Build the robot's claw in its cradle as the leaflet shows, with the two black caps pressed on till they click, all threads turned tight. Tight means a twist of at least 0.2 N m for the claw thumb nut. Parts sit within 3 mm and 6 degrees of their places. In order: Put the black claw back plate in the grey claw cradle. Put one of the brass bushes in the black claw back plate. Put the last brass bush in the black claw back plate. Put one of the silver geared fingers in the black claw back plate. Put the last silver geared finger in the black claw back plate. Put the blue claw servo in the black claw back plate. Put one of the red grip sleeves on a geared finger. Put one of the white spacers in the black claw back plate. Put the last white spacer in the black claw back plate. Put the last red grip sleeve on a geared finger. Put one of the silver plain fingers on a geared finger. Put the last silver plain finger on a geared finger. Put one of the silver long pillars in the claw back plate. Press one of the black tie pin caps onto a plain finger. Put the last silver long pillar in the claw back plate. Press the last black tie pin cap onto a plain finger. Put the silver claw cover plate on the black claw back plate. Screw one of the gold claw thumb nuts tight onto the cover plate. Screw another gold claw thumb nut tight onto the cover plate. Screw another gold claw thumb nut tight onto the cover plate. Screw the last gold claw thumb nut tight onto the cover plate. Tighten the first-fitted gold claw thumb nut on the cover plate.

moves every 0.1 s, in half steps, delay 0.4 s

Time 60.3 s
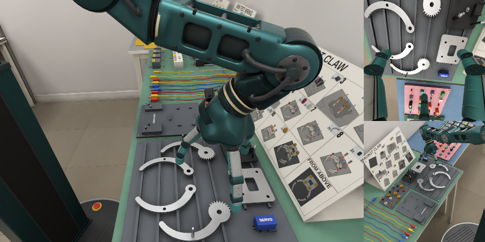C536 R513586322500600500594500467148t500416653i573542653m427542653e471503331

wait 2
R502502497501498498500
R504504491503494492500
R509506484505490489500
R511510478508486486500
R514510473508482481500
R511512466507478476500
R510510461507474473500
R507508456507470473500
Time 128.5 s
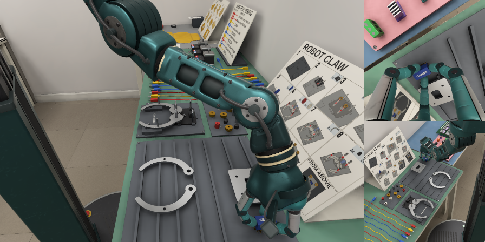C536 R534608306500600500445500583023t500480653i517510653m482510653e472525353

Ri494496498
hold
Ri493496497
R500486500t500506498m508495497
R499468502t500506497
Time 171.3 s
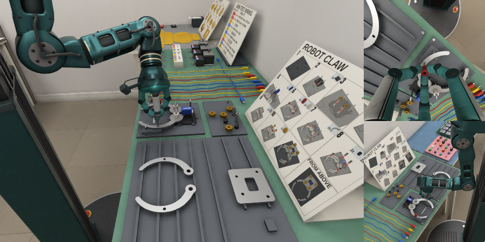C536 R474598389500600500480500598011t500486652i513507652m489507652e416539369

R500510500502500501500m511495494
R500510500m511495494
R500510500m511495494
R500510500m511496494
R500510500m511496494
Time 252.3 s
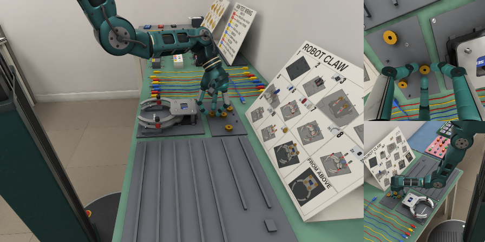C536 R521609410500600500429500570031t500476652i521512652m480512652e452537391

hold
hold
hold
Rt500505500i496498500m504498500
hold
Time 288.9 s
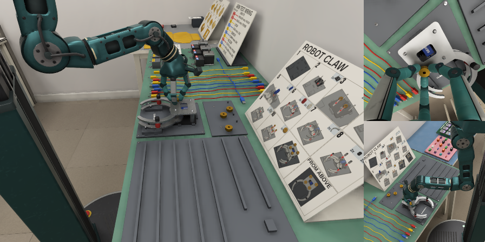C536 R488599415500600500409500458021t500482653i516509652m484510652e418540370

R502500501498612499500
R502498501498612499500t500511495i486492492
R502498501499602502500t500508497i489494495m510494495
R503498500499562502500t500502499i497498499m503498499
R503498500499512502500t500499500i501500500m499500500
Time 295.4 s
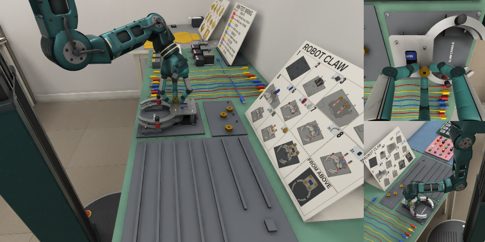C536 R488599415499600500407499537029t500478652i519511651m480512652e426541375

R503498500502476497500t500505500
Rt500505500i496498500m504498500
R500502500500502500500t500502500i499499500m501500500
R498500499500524500500t500507497i493496497m509495496
R498500499499550502500t500512494i485492492m516491491
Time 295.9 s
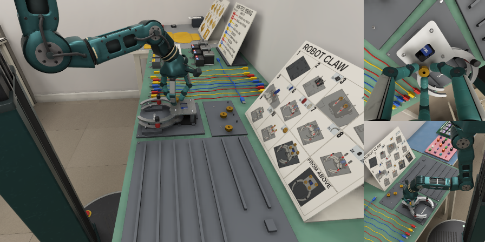C536 R488599415499600500409499458027t500479653i519511652m481511652e418540370

R500500500499564502500t500515492i482490490m519489489
R500500500500566500500t500515492i483490490m519489489
R500500500500566500500t500517491i481489488m522488487
R499500502500566500500t500519490i478487485m525486484
R499500502498566499500t500520489i477487484m526485482
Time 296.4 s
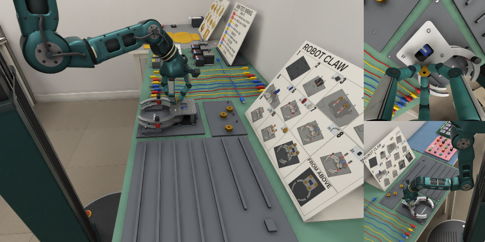C536 R488599415499600500404500472020t500482653i515509652m484509652e418540370

R500500500498564499500
R500498500500544500500i477487484
Ri476486483m526485482
Rt500521488
hold
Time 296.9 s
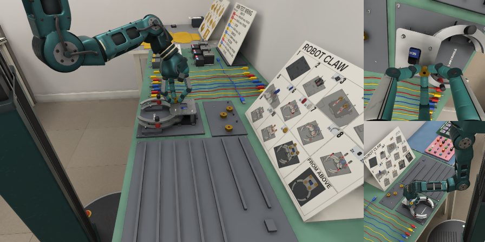C536 R488599415500600500405500531018t500483652i515508651m484509652e425541373

Rt500517491i480489487m522487486
Rt500507497i492495496m509495496
Rt500499500i501500500m499500500
Rt500499500
R500500500t500498500i501501500m499501500
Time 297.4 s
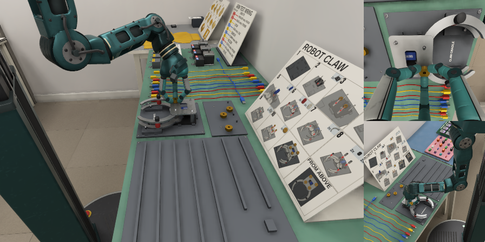C536 R488599415500600500412500548018t500483652i515508651m484509652e427541375

Rt500498500i501501500m499501500
Rt500497499i502501499m497501499
Ri502501499
Rt500498500i502501500
Rt500498501i502501501m499501501
Ri502501501
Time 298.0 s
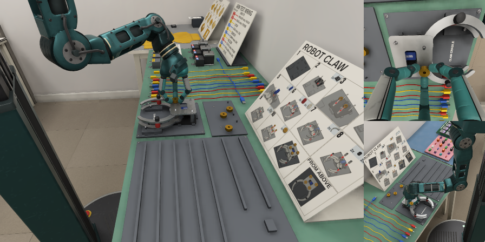C536 R488598415500600500412500548024t500480652i517510652m482511652e427541376

hold
Rt500499500
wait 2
Rt500505500i497498501m504497500
R500500500499500502500
Rt500505500i496498500m505497500
R500500500500504500500t500504500i495497500m504498500
R500500500500520500500t500506498i492495496m509495496
R500500500500540500500t500510494i486492492m515492491
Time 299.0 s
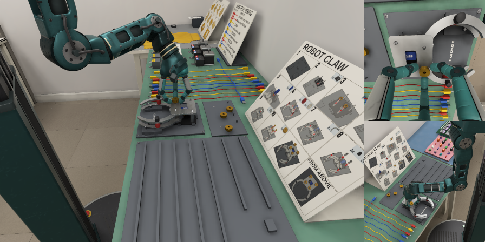C536 R488599415500600500412500548027t500478652i519511653m481511653e427541376

R502500501500550500500t500514492i483490489m519489488
R500500500500550500500
R500498500500550500500t500517491i479488486m523487485
R500498500500548500500t500519490i476486484m525485483
R500498500499532502500t500520489i475485482m527485481
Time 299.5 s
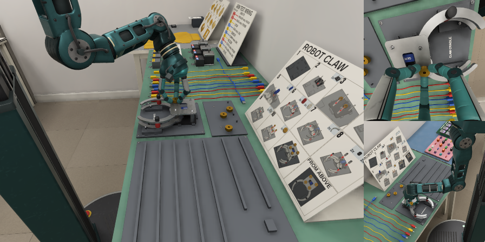C536 R488599415500600500423500564020t500482652i515509652m484509652e429541378

hold
hold
R501498498m526485482
hold
Rt500511495i486492492m514492492
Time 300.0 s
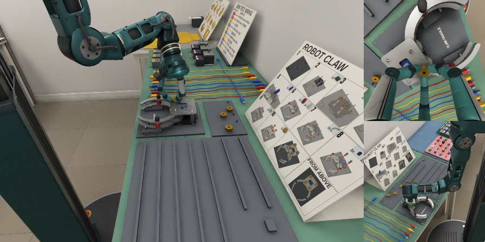C536 R488599415500600500451500587018t500483651i515509651m485509651e434541383

Rt500499500i499500500m501500500
Ri501500500m499500500
Rt500498500i501501500m499501500
R500500500t500498499i501501499m499501499
Rt500497500i501501499m499501499
Rt500498500
hold
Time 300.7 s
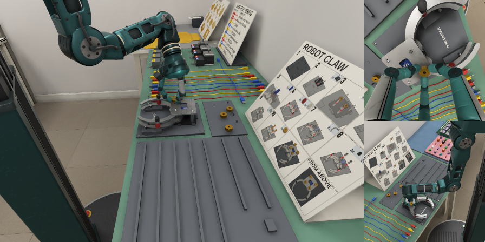C536 R488599415499600500451500587022t500481652i516510652m483510652e434541383

Ri501501500m499501500
Rt500499501i502501501m498501501
Rt500498501i502501501
Ri502501501
hold
R500494500
R500482500
R503474500
R508472499
R528480495500496500500
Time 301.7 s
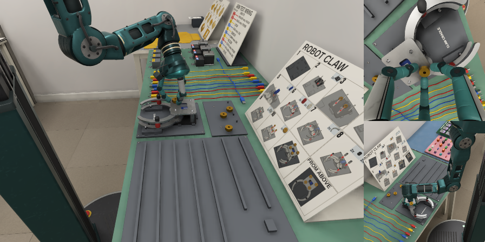C536 R488598415499600500451500587030t500477652i520512652m480512652e434541383

R553490491498490499500
R575498487498484499500
R589500485500482500500
R596508485501482498500
R599522484501482498500
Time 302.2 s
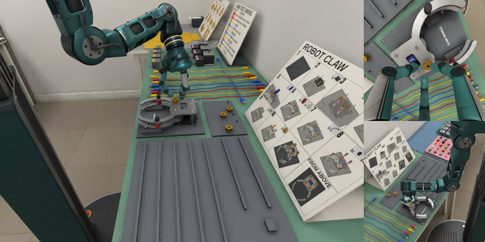C536 R492593414499600500450500586030t500477652i521512652m480512652e435541384

R596538485500482497500
R592552487500482497500
R577554488500484497500
R556544490501490498500
R532528496501494498500
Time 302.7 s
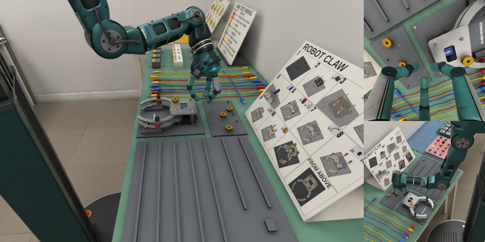C536 R516596410499600500436499577030t500477652i521512652m480512652e447539389

R513512499
hold
R497498500500500497500
R499500502
hold
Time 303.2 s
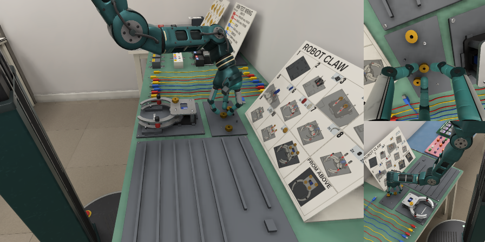C536 R531607408499600500429499570030t500477652i521512652m480512652e460534393

R502502501
R502506501
R500510500
R499512502
R500512500
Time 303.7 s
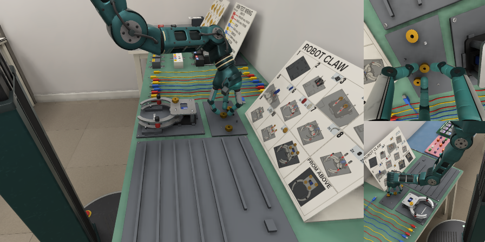C536 R531607408500600500429500570030t500477652i521512652m480512652e460534393

R500512500
R500510500
R500510500
R500506500
hold
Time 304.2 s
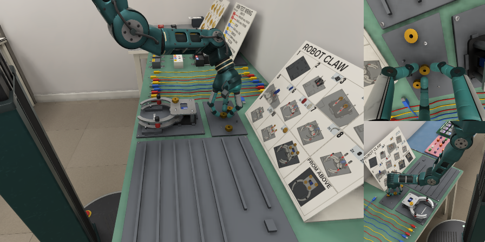C536 R531610408500600500429500570030t500477652i521512652m480512652e461534393

hold
Rt500504500i496498500m504498500
hold
Rt500504500i496498500m504498500
Rt500504500i496498500m504498500
Rt500504500i499500500m502499500
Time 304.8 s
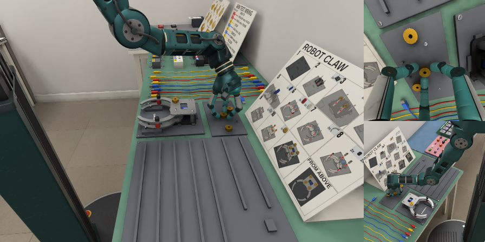C536 R531611408500600500429500570030t500477652i521512652m480512652e462534394

Rt500501499i497498498m503498498
Rt500505497i492495496m508495496
Rt500509495i486492493m513493493
Rt500510495i486492493m513492493
hold
Rt500509496
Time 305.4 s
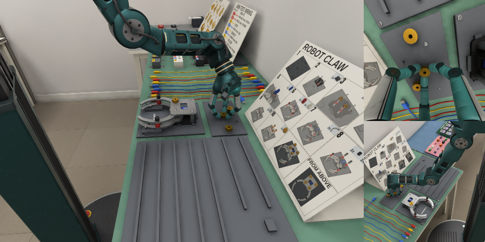C536 R531611408500600500429500570022t500481653i517510653m483510653e461534394

hold
hold
R500484500
R496464499500496500500
R484444498500490500500
R473434496500482500500
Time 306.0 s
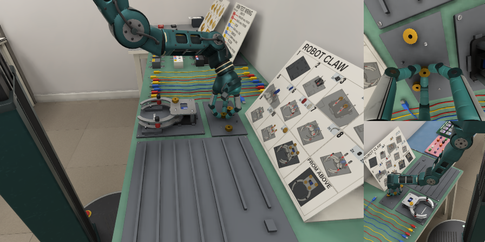C536 R531611408500600500429500570019t500482651i516509652m485509652e461534394

R463440493499474502500
R456454493499468502500
R453474494500466500500
R451492493502466501500
R451500493500466503500
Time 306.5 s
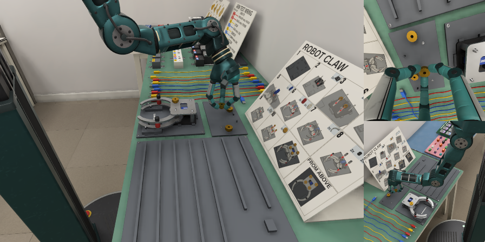C536 R528599407501600500422501563019t500482651i516509652m485509652e455536391

R451500493500466500500
R451500493500466500500
R449500493500466500500
R451500493500466500500
R451500493500464500500
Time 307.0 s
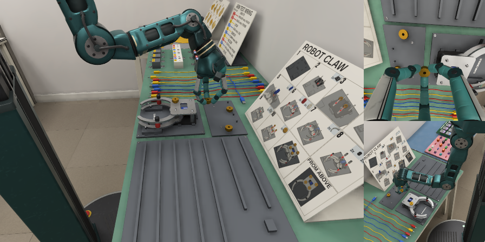C536 R515594406500600500407500537019t500482651i516509652m485509652e441540384

R453500494502466501500
R451500493502466501500
R451502493500466500500
R453502494500468500500
R460500494500472500500
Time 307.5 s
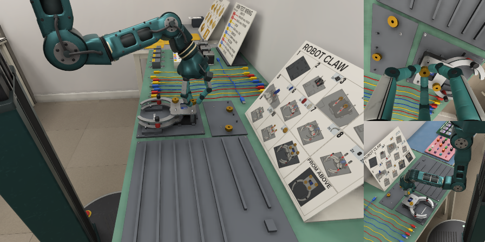C536 R502594404500600500400500505019t500482651i516509652m485509652e426541377

R469502495502478501500
R482506497502488501500
R493510500
R500508500499498502500
R500504500
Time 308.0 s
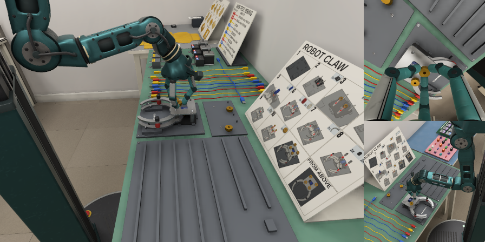C536 R490594402501600500403501477019t500482651i516509652m485509652e413539371

R500500500500500500500
hold
hold
R499500502
R499502502
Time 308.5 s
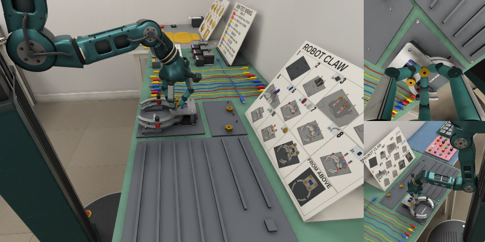C536 R489596402500600500404500473019t500482651i516509652m485509652e411539371

hold
R500502500
R500504500
R500506500
R500504500
R500504500
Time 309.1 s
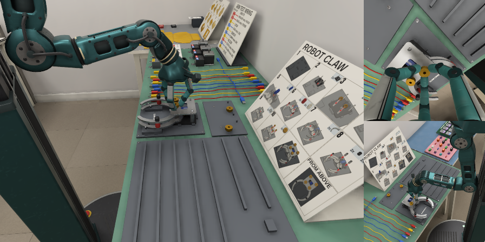C536 R488596402500600500404500473019t500482651i516509652m485509652e411539370

R500506500
R500506500
hold
hold
R498502499500534500500t500510496i486492492m514491492
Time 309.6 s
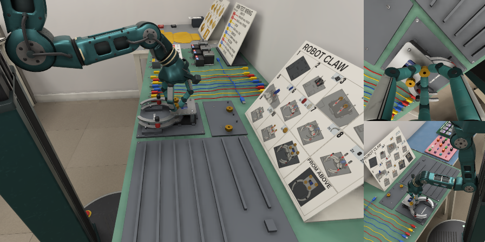C536 R488598402500600500404500473019t500482651i516509652m485509652e411539370

R497502500500570500500i485491492m515491492
R499502502500590500500t500511495i486492492
R500502500500600500500m514491492
R500502500499608502500
R500502500499612502500
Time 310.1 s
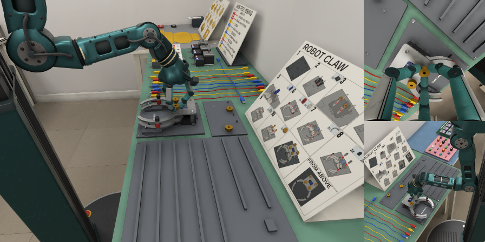C536 R488598402500600500401500489019t500482652i515509652m485509652e412539370

R500502500499612502500
R500502500499612502500
R500500500499590502500t500506498i492495496m508495496
R501498498499548502500t500501500i499499500m501499500
R501498498500494500500t500499500i501500500m499500500
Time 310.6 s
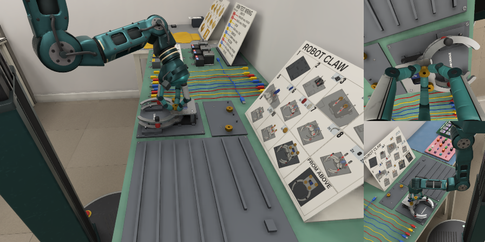C536 R488598402500600501433500574019t500482652i515509651m485509652e423541373

R500500500500438500500t500498500i501500500m499501500
R500500500500402500500t500498499i501500499m499501499
R501500498500390500500t500497499i501501499m498501499
R500498500500388500500t500498500m498501500
R500498500500386500500
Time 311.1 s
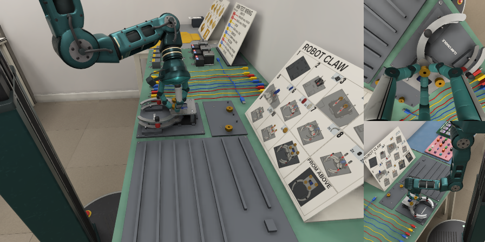C536 R489598402500600500468500595022t500481652i518510652m483510652e431541379

R500500500501392498500t500502501i498499501m502499501
R500500500503400500500t500503501m503498501
R500498500503410500500t500504501i497498501
R502498501502442497500t500506498i493496497m508495496
R500498503502482497500t500514493i484491490m518490489
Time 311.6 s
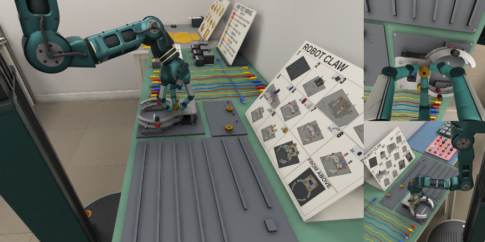C536 R488598402499600499403499525027t500478652i519511651m481511652e418540371

R499500502501528498500t500515491i482490488m520488487
R499500502500566500500t500509495i489494493m513493493
R502498501500588500500t500507497i492495496m510494495
R502498501500602500500t500510495i488493493m514492492
R502498501500610500500t500515492i482490489m519489488
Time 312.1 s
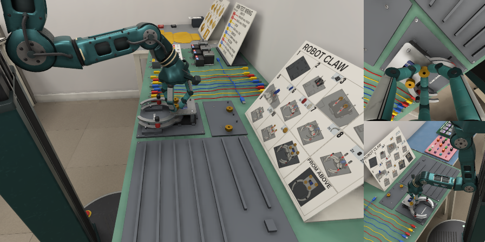C536 R488598402500600500403500476019t500482652i515509651m484509652e411539370

R502498501498612499500i481489488m520488487
R502498501498612499500t500515492
R502496501500614500500t500516491i480488487m521488486
R502496501499592502500t500509496i488493494m512493494
R503496500499548502500t500501500i499499500m501499500
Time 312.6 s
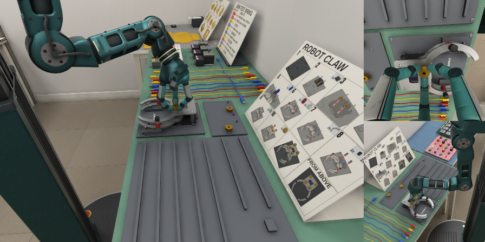C536 R488598402500600501418499558018t500482651i515509651m485509651e420540371

R501498498499494502500t500499500i501500500m499500500
R501498498500440500500t500499500i501501500m499501500
R500498500500404500500t500498499i501501499m499501499
R498498499500390500500
R498500499500388500500m499501499
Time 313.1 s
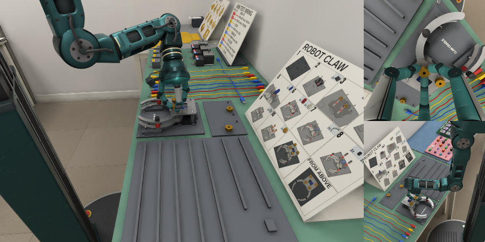C536 R489598402500600500476500597021t500481652i516509652m484509652e431541380

R498502499500388500500
R500500500501394498500t500501502i499499502m502499502
R500500500501402498500m501499502
R500500500501412498500t500502501i498499501m502499501
R500500500501442498500t500504498i495497497m505497497
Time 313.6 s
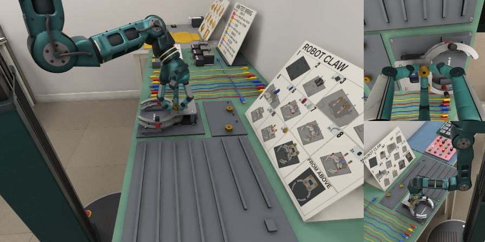C536 R488598402499600500410499543025t500479651i518510651m482510651e421540372

Rt500510495i487493493m513492493
R499500502502522501500t500513493i483490489m518490489
R499500502502560501500t500513493i482490489m518490489
R500498500500584500500t500509496i487493493m513493493
R500498500498598499500t500511495i485491492m515491492
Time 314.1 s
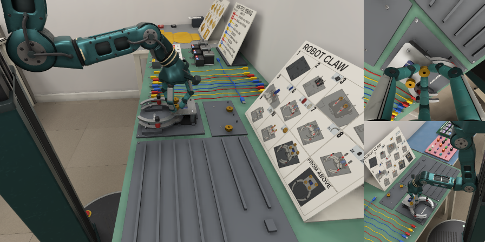C536 R488598402500600499404500472021t500481652i516509652m484509652e412539370

R500498500498608499500t500515493i481489488m519489488
R502498501500612500500t500517491i478487486m522487485
R502498501500612500500t500511495i485491492m515491492
R502498501500612500500t500502499i496498499m504498499
R502498501499598502500t500499500i501500500m499500500
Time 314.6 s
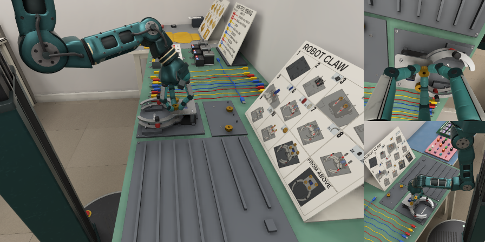C536 R488598402500600500407500536019t500482651i515509651m485509651e417540370

R500498500499558502500t500498500i501501500m499501500
Rt500498500i501501499m498501499
R500500500t500498500i501501499
Rm499501500
hold
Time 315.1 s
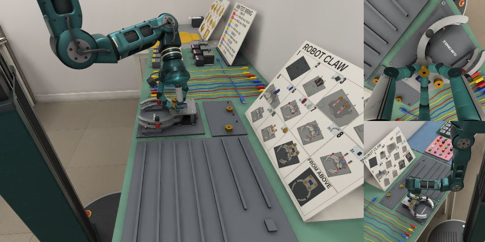C536 R488598402501600500474500596022t500480652i517510652m484509652e430541379

R500500500500468500500i501501500m498501500
R500500500500424500500t500499501i502501501m498501501
R498500499500396500500t500498501i502501501m498501501
R498500499500390500500i502501501m498501501
R498500499500388500500
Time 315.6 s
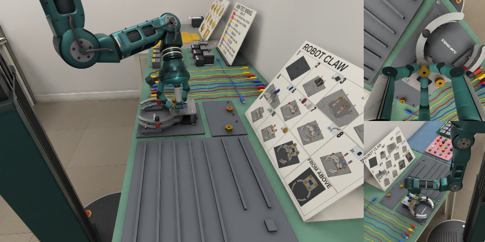C536 R489598402500600500475500597026t500478652i518510651m482510652e431541380

R500500500501388498500t500501500i500500501m501499500
R500500500501396498500t500505500i496498500m505497500
R500500500503406500500
R502500501503420500500t500501499i498499499m502499499
R503500500502452497500t500507497i491495496m509495495
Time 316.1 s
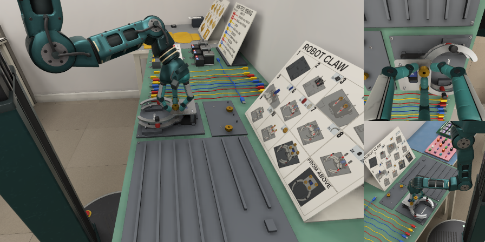C536 R488598402499600499407499537031t500476652i520512652m479512653e420540372

R501500498501490498500t500512494i484491491m515491491
R500500497500534500500t500515493i480489489m519489489
R500500500500568500500t500516492i480488487m521488487
R500498500500590500500
R500498500500602500500t500517491i478487486m522487486
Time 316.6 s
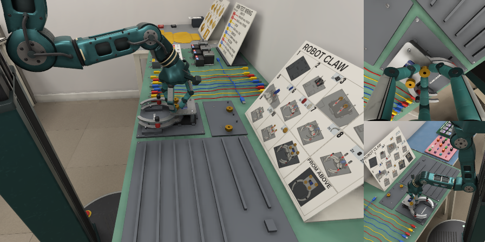C536 R488598402500600500404500472020t500482651i516509652m484509652e412539371

R500498500500610500500i479488487
R502498501500612500500t500516492
R502498501499612502500m521488486
R502498501499612502500
R500498500499588502500t500508496i489494494m511493494
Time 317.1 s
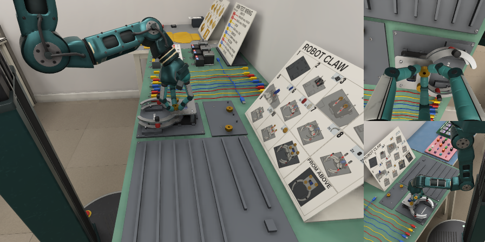C536 R488598402500600501409499541018t500483651i515509651m485509651e417540370

R500498500499544502500t500500499i499500500m501500500
R500498500500486500500t500499500i501500500m499500500
R500498500502432501500t500499500i501500500m499501500
R498500499502400501500t500498500i501500499m498501499
R500500500500390500500m498501500
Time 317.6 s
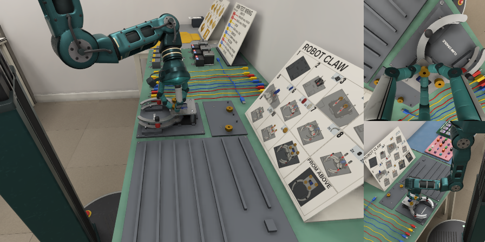C536 R488598402500600500475500597019t500482651i516509651m485509651e430541379

R500500500501388498500i501500500
R500500500501388498500
R498500499501394498500t500502501i498499501m502499501
R498500499501404498500
R500500500501416498500t500503501
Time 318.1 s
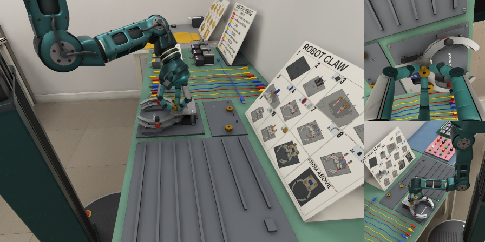C536 R489598402499600500418499558025t500479651i518510651m482510651e423541374

R502500501501446498500t500508496i489494494m512493494
R502500501503480500500t500518490i478487485m523487485
R500500500502526501500t500518490i476486484m525486483
R500498500500564500500t500515492i479488487m522488486
R500498500500586500500
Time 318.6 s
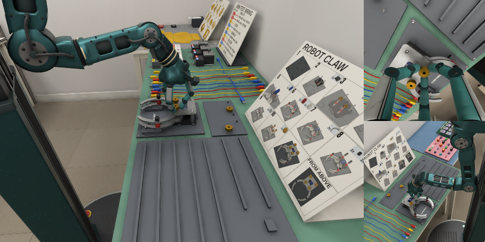C536 R488598402499600499403499475022t500481653i517510652m483510653e412539370

R500498500500600500500i480489488m521488487
R500498500498608499500
R502498501498612499500
R502498501500612500500
R502498501500612500500
